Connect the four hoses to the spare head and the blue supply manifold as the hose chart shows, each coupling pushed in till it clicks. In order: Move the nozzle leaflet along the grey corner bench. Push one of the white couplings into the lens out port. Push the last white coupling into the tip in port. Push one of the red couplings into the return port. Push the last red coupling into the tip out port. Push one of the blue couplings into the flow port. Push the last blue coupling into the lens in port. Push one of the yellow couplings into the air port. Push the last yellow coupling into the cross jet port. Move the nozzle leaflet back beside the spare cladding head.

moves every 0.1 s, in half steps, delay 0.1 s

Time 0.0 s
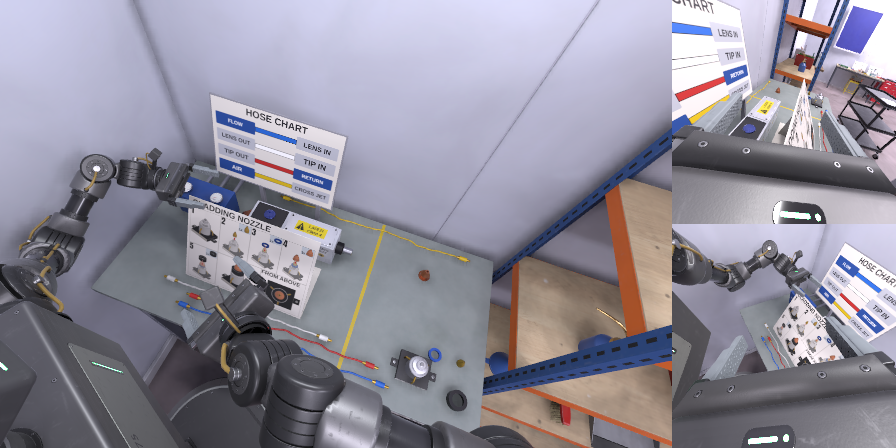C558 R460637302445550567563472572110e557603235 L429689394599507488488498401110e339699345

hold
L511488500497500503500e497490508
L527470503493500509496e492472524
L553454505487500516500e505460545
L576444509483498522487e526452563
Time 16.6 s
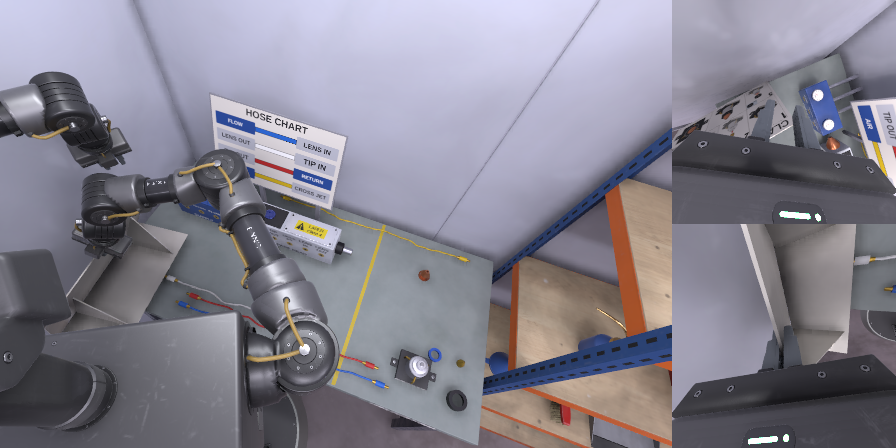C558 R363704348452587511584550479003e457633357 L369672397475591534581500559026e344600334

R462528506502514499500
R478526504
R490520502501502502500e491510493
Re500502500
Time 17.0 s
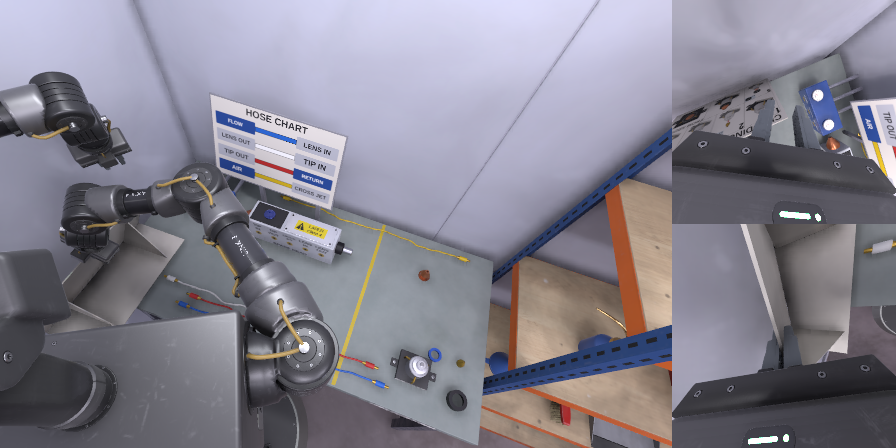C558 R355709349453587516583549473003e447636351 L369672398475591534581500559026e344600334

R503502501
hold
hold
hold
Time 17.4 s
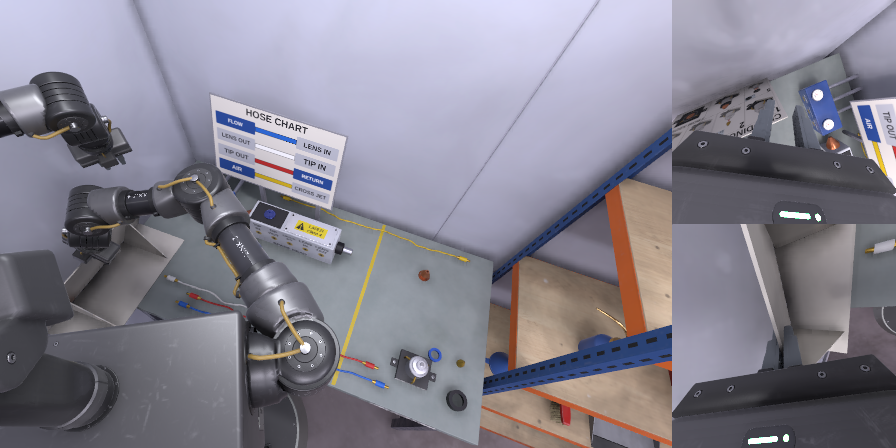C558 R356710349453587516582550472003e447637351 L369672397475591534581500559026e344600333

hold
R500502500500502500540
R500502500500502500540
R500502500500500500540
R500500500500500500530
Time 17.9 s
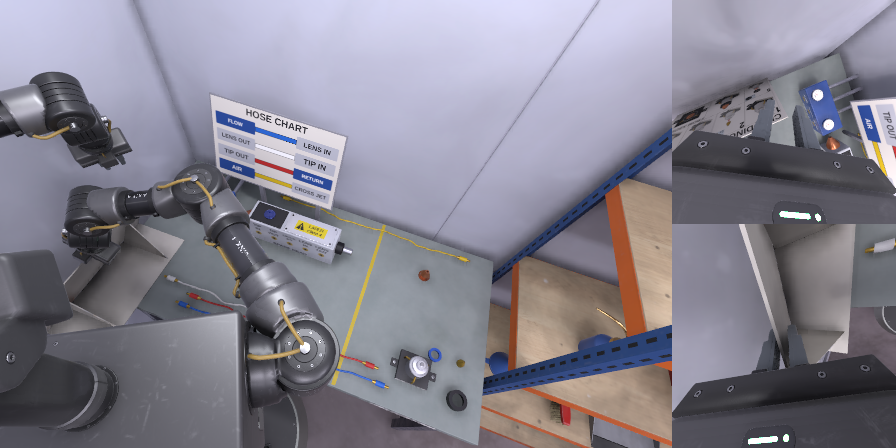C558 R355710349453587516582550472020e447637351 L369672397475591534581500559026e344600333

hold
hold
R502496499
R513476495
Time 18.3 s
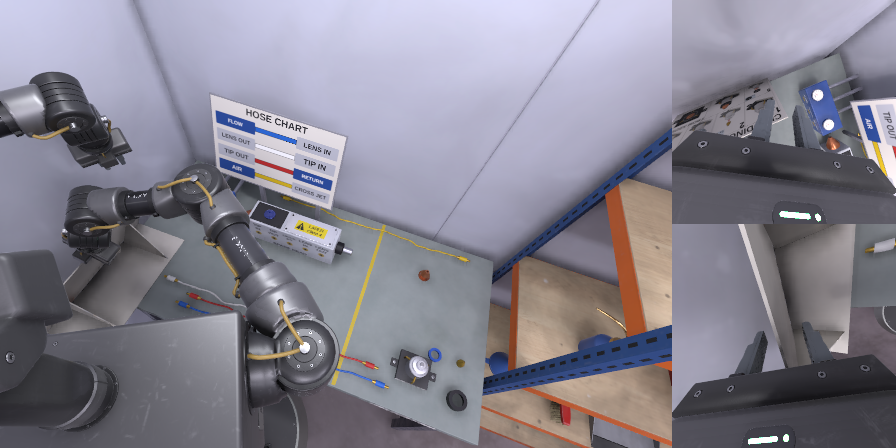C558 R355711349453587516582550472050e447637351 L369672397475591534581500559026e344600333

R526452490
R540426487
R553414482 L504502499
R572428481500510496500 L511516489500496500500e507500502
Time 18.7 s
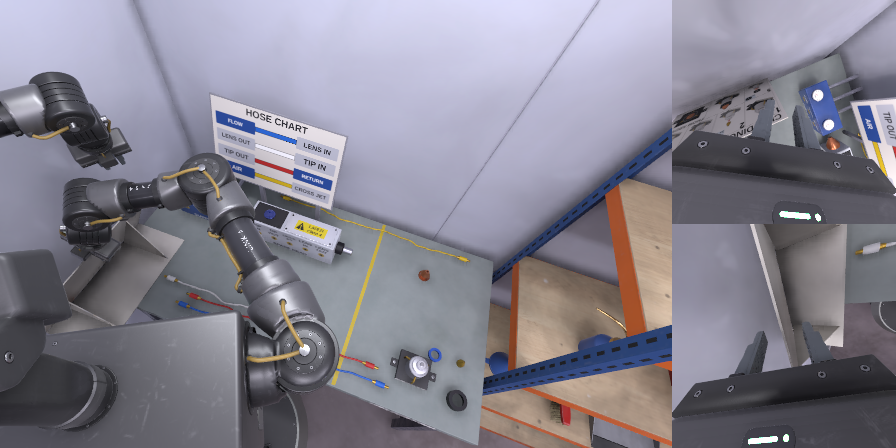C558 R361700347453586516582550472050e450632353 L369672398475591534581500559026e344600333

R588460479501522491500e530436510 L518536480500492500500e517498504
R602502480502530489500e520440501 L529550476500490500500e529496508
R608530480501536487500e511442496 L538556477500488500500e543494511
R614552480499538485500e500454489 L545558478500488500500e554494513
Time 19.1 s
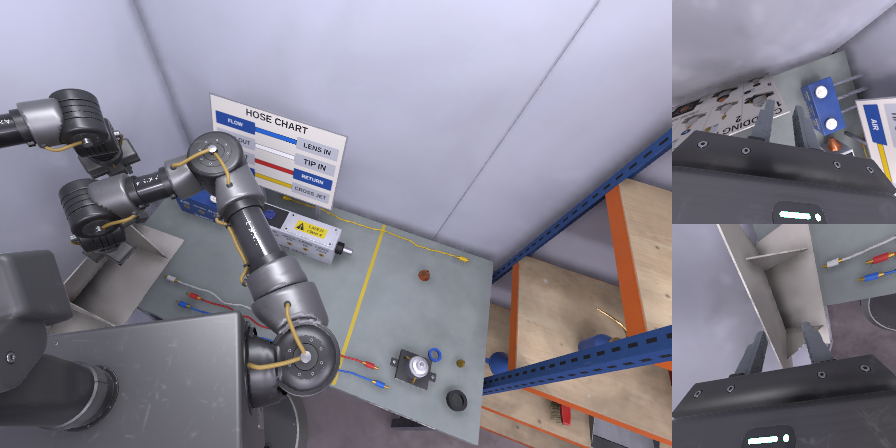C558 R376693343458588523580548463050e457620356 L372678395474591533578500563026e347600334

R614556480498538484497e491462487 L548556479500488500500e561496513
R612558480498538484500e483470483 L547554478500490500500e554504513
R612558480498538484495e478478483 L544556475499490498503e554510513
R614558478498540484500e480496486 L538560470499490498500e546520514
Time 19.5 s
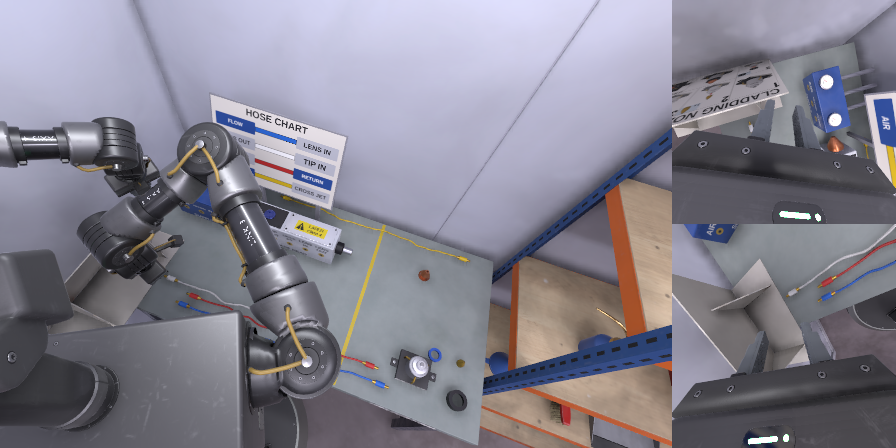C558 R401705339476592532570539441042e456612354 L382691390471591531572500569026e358599337

R611556477496538484495e482512492 L533560468500490500503
R613556476496538484500e479506489 L532562466500492500500
R615554477494538485496e481508490 L528560466500492500500
R615552475494540485500e486522497 L524562461500492500500
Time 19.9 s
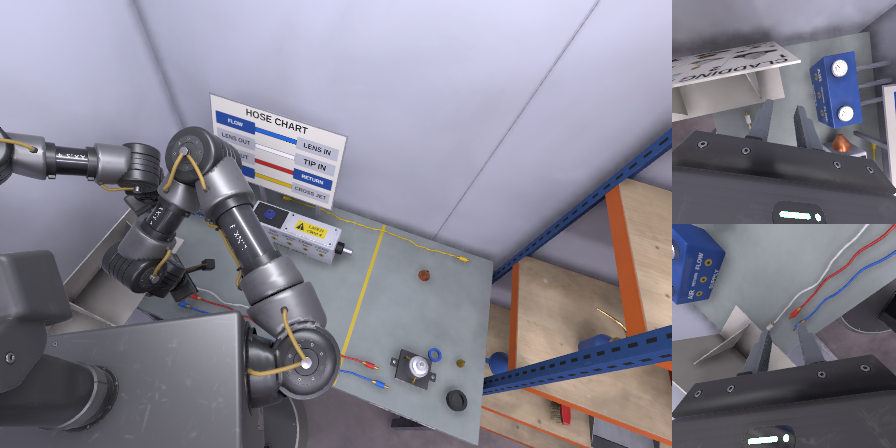C558 R423716335493594534556532423033e453612351 L389703384469591528567500574030e366605340

R614550473492540486496 L520562458500492500500
R614550473492538486500 L517562459500494500503
R613548476492538486500 L515562460500494500500
R614548473491538487500 L512562459501494502500
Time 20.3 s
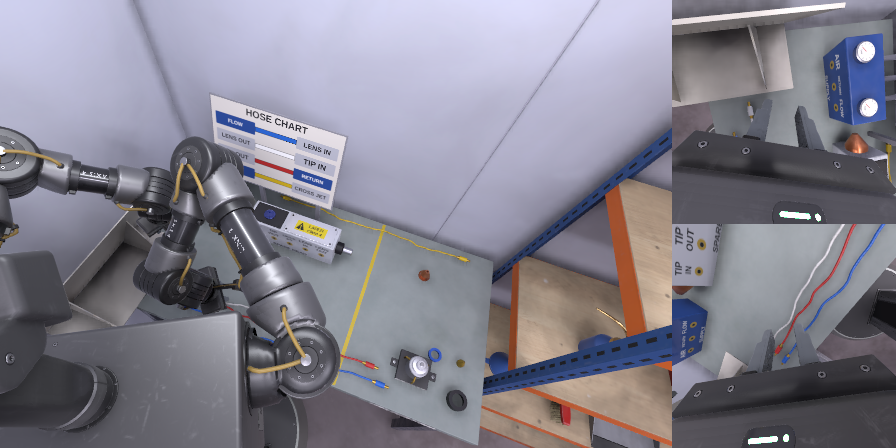C558 R445726330510595529536524410029e452619353 L393715376468591527564500577033e370613343

R616546473491538487500 L511564455501494502500
R613544471489536489500 L509560456
R615542471489536489497e557556532 L507562457500496500500
R614542469489538489500 L502562456500496500500
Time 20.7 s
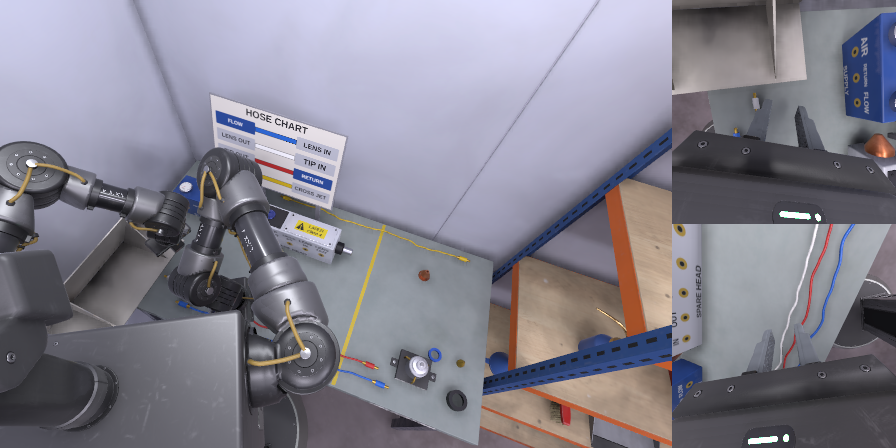C558 R468735325523595518513516402029e459631358 L395728367466590526561500579033e374623345

R613540470488538490500 L502562456501496502500e520550503
R613540470486536491500 L502562456e524548501
R613538470486536492500e646566529 L503562458501498502500
R603538471488532492500e652566521 L503558464
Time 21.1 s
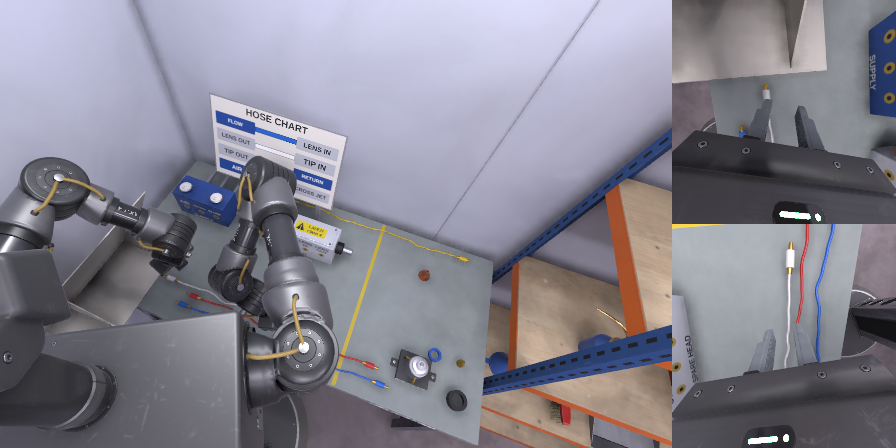C558 R490743319533594503489507401026e476642365 L395740359465590526559500581033e378633345

R589536474489530494500e650556506 L501552470
R566534481492522495500e624548495 L498542479
R544530485495516498500 L497532486502498499500
R521518492497508499500 L497518493
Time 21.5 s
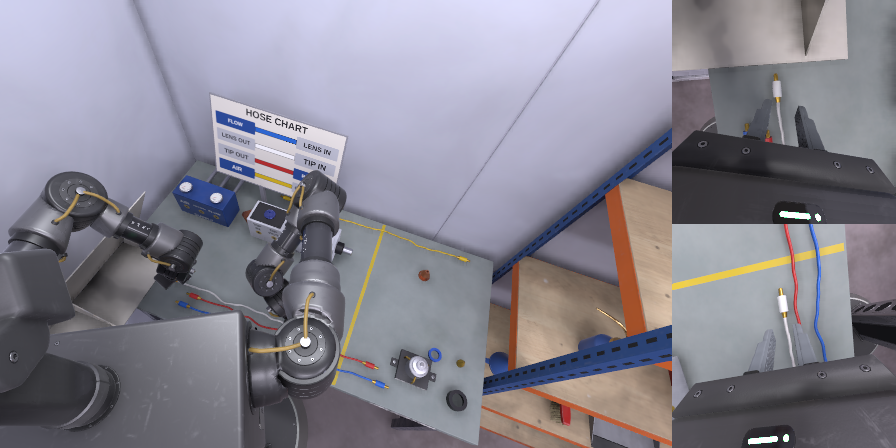C558 R506749315536593491472501404026e505654367 L395749354464590526559500581033e381643345

R506506498497504499500
R498500501
hold
hold
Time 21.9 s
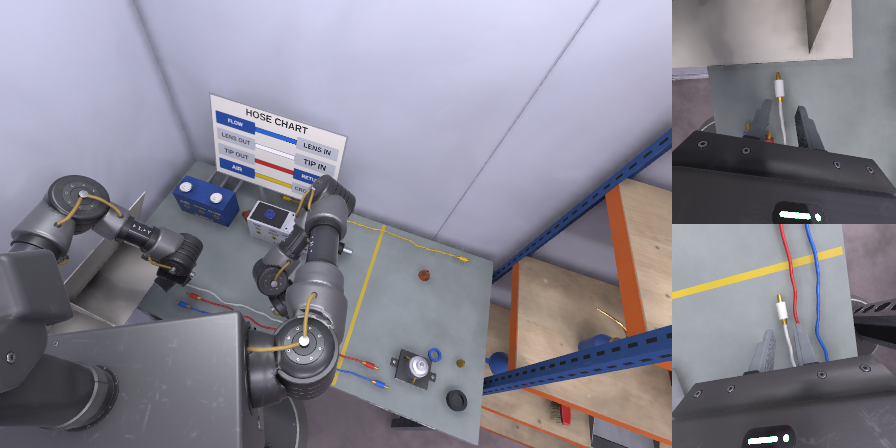C558 R508752314536593488468500405026e511656366 L395752353464590526558499581033e381645345

R508506499 L496502501
R518514495 L493506503
R523518493 L489508504
R521520494 L491508504
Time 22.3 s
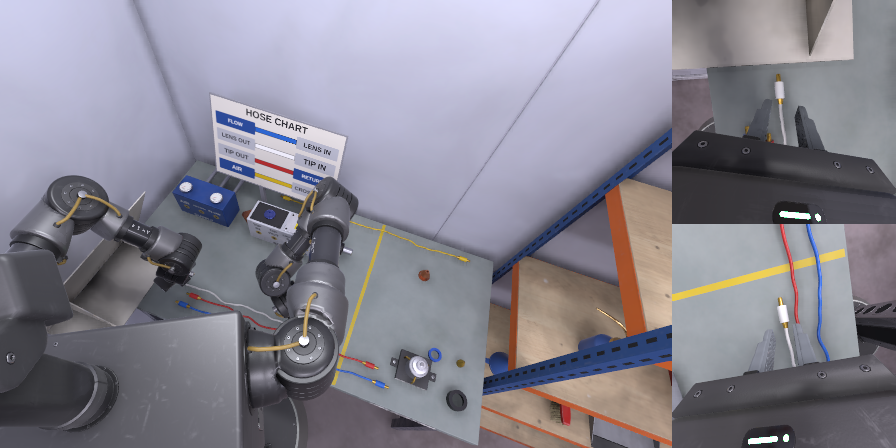C558 R510753313536593488468500405026e513657365 L394752353464590526558499581033e380645345

R519520495 L488508502
R519520495503502501500e535524486 L488508502
R518520495e546526485 L486510503
R518522495e545528483 L485512506
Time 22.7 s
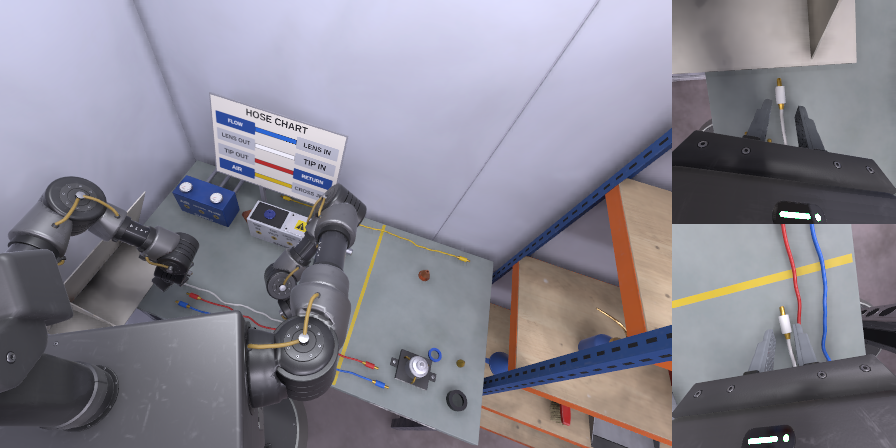C558 R514757312536593488467500405026e519661363 L392754354464590526558499581033e379646345

R514524497 L485516506500498500500
R508522499500500500500 L485520506e480524497
R503518501 L484524504e477528496
R501514502 L484526504e481532495
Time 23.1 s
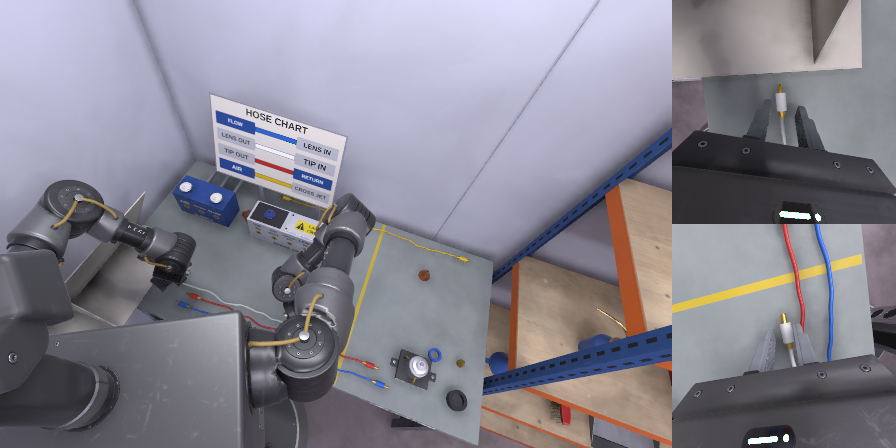C558 R517762312535593488467500406026e525666360 L389758355464590526557500582033e376649344

R499510503 L491526504500500500500e487530494
R501508502 L494526502e496524495
R501506502 L498522501e500518496
R501508502 L500518500
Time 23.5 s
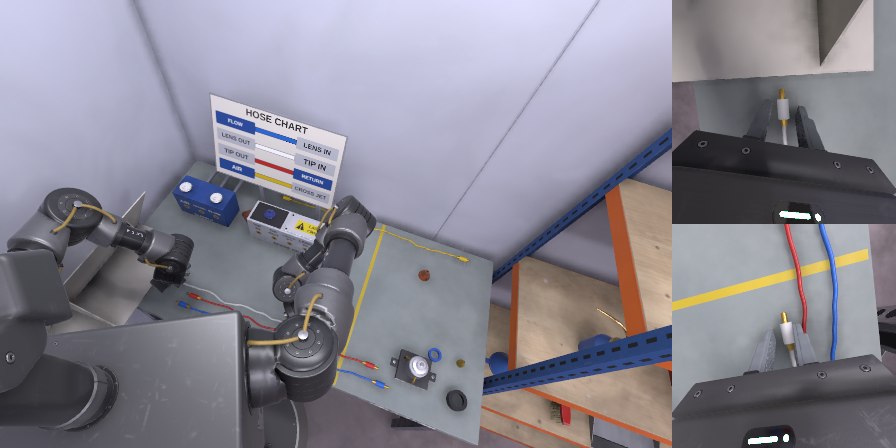C558 R517764312535593488467500406026e526667360 L387762355464590525557500582033e373655343

R500506500 L499510498
hold
hold
R500500500500500500474 L500500500500500500467
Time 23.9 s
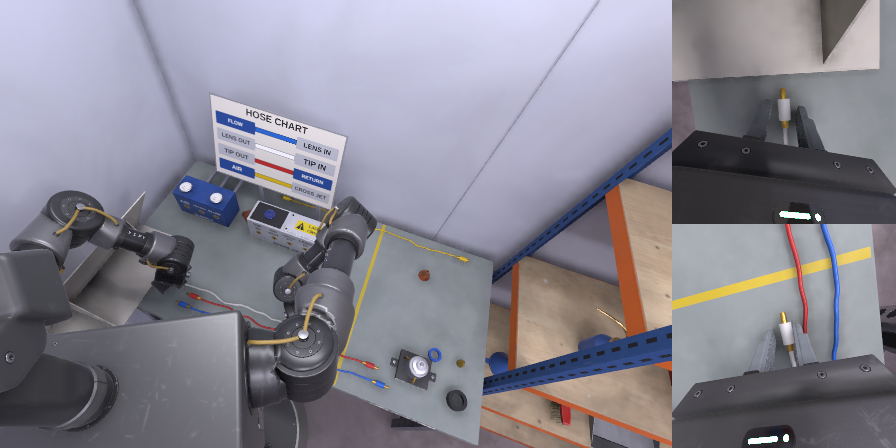C558 R517765312535593488467500406026e526667359 L387765355464590526557500582033e373657343

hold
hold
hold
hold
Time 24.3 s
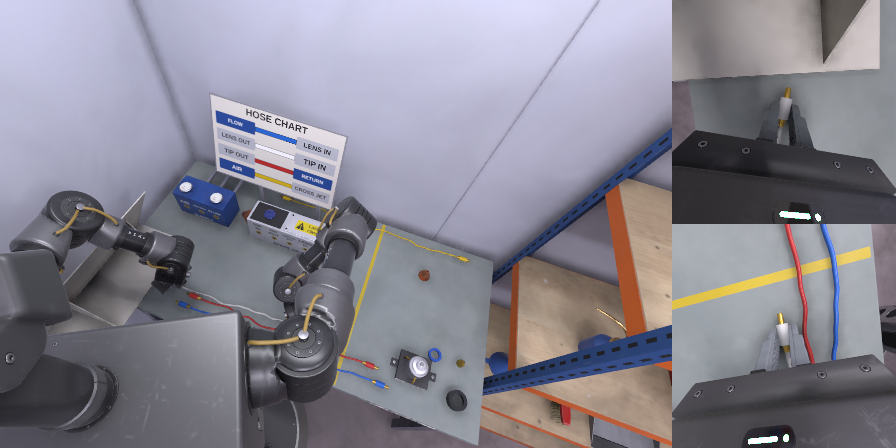C558 R517765312535593488467500406015e526667359 L387765355464590526557500582014e373657343

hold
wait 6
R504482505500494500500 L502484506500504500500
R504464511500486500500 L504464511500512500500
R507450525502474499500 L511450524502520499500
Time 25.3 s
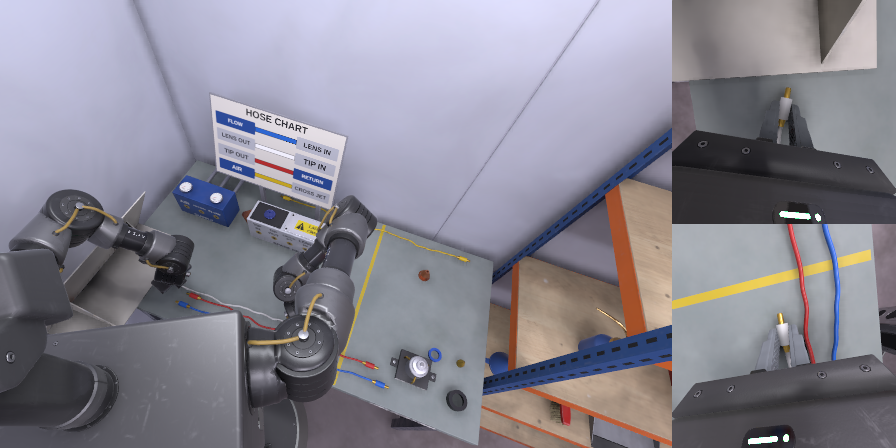C558 R517763313535593489470500405015e526667360 L388763356464590526559500581014e373656343

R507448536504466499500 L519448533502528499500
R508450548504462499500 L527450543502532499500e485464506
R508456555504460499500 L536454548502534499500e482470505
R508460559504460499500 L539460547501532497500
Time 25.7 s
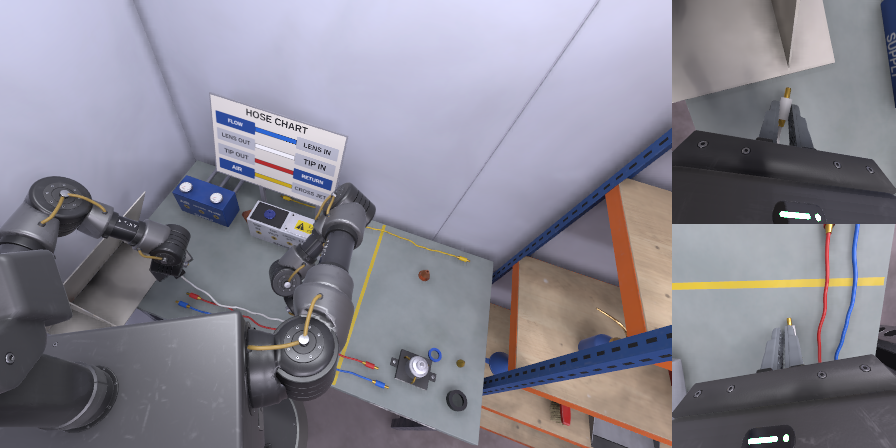C558 R519753321537593499492502400000e524659363 L392753363470589533573499568014e371647345

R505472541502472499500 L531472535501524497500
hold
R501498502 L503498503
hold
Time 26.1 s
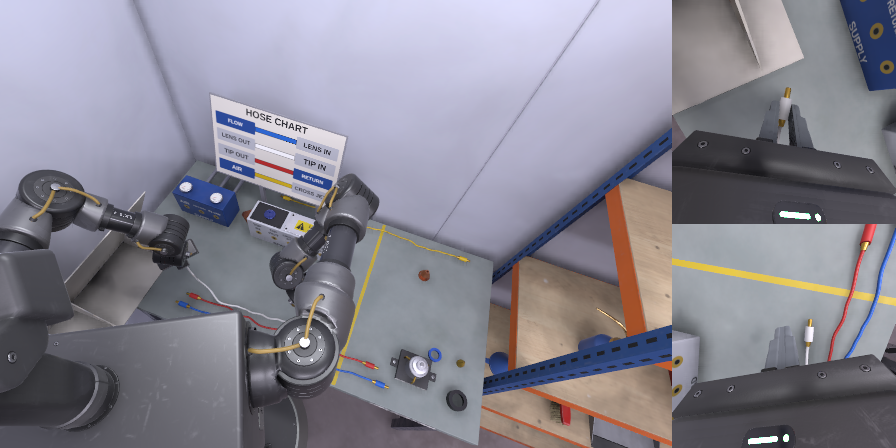C558 R520748328537593506508503400000e525652364 L397748369476590537582498558014e370643345

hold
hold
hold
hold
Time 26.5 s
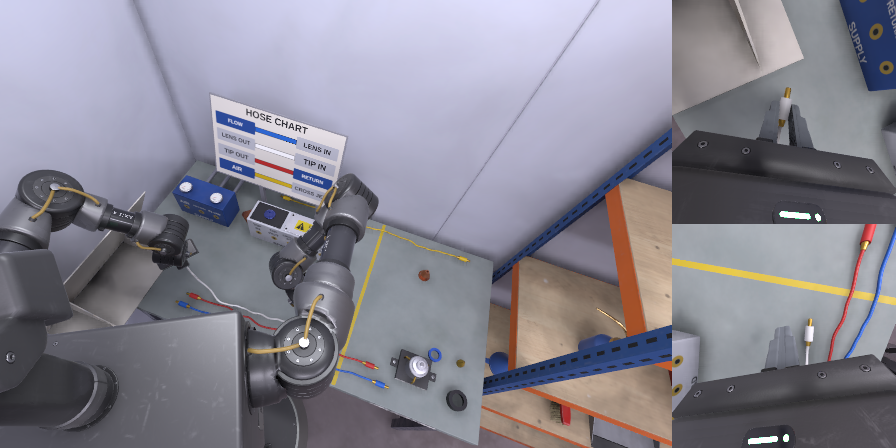C558 R519748328537593506508503400000e524652364 L397748369476590537582498558014e370643345

hold
R494510485498504501511
R489522472497510499522
R486534465497514499500
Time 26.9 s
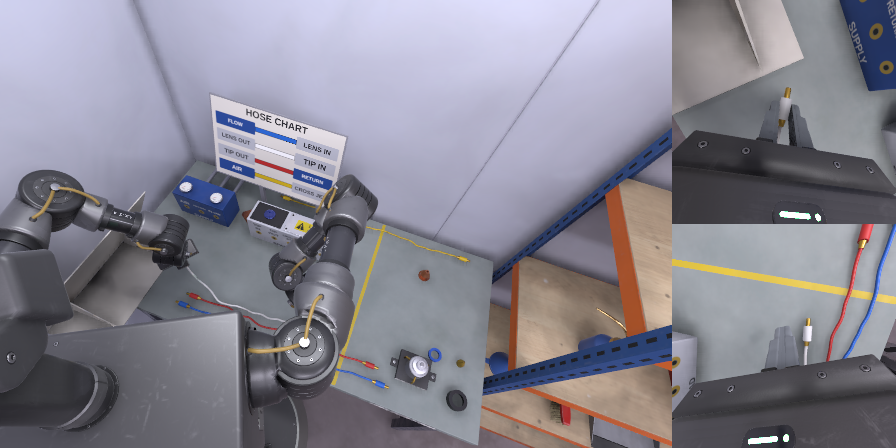C558 R519749327537593505507503400000e524653364 L397748369476590537582498558014e370643345

R486540465497514499524
R488544468496510501500
R493546475498508501500
R496542484498506501500
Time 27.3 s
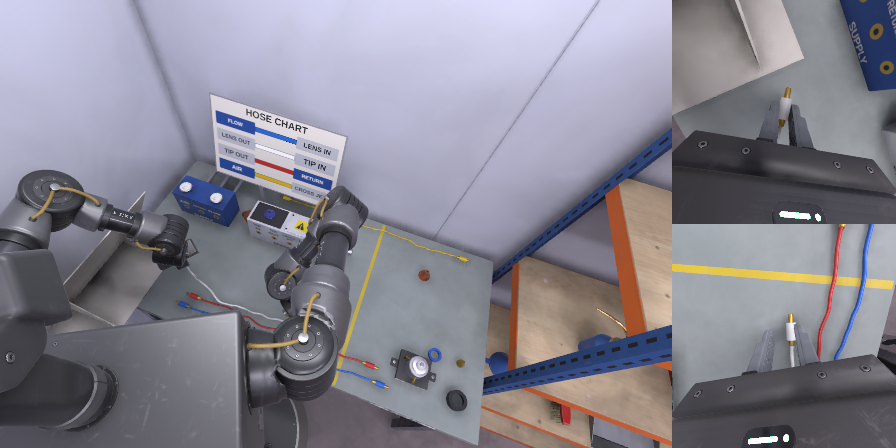C558 R516758320537593500498500400029e520662363 L397748369476590537582498558014e370643345

R497536493
R497526497
R499518498
R499508498
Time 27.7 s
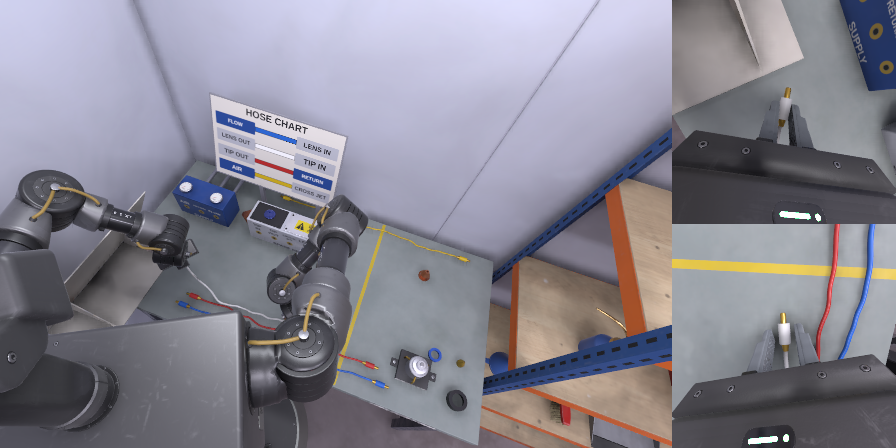C558 R516764318537593498496500400029e521668361 L397748369476590537582498558014e370643345

hold
hold
R500500500500500500471
hold
